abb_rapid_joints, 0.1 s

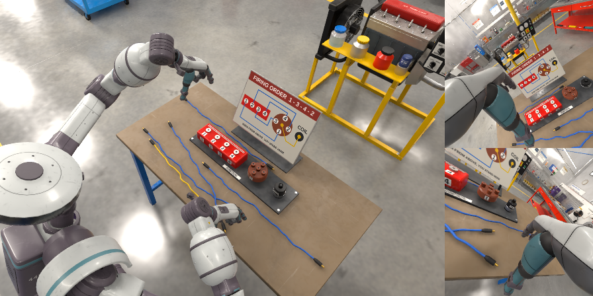R joints 67 54 -56 137 25 -106 79, 572 -228 114, 4 -12 -99, 93 -35 8, 85, tips 21 -14 152, 22 129 153, 8 54 93. L joints 111 35 -48 101 61 -111 49, 735 146 525, 0 0 -100, -100 0 0, 85, tips 22 14 152, 22 -129 153, 8 -55 93. Torso joints 483. Base. Camera 173 -640 1369, 41 46 -79, 75 -66 0
T_ROB_R: MoveAbsJ [66.7,54.4,-56.4,136.9,25.1,-106.2,79.3], vmax, fine, tool0;
T_ROB_R: g_MoveTo 85.2;
T_ROB_R: Set_thumb [21.4,-13.8,151.8];
T_ROB_R: Set_index [21.8,129.4,152.6];
T_ROB_R: Set_middle [8.4,54.1,93.2];
T_ROB_L: MoveAbsJ [111.2,34.9,-47.7,101.1,61.2,-111.0,49.1], vmax, fine, tool0;
T_ROB_L: g_MoveTo 85.4;
T_ROB_L: Set_thumb [21.5,13.9,151.8];
T_ROB_L: Set_index [21.6,-129.3,152.6];
T_ROB_L: Set_middle [8.5,-54.5,93.1];
Set_torso [483.4];
Set_base [0.0,0.0,0.0];

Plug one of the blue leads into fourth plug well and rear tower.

T_ROB_R: MoveAbsJ [67.4,53.9,-57.1,136.8,26.8,-108.8,82.8], vmax, fine, tool0;
T_ROB_R: g_MoveTo 85.7;
T_ROB_R: Set_thumb [21.2,-13.5,151.9];
T_ROB_R: Set_index [21.8,129.5,152.5];
T_ROB_R: Set_middle [8.0,54.4,92.9];
T_ROB_L: Set_thumb [21.5,13.6,151.9];
T_ROB_L: Set_index [22.1,-129.5,152.6];
T_ROB_L: Set_middle [8.9,-54.5,92.7];
Set_base [-0.1,0.1,0.0];
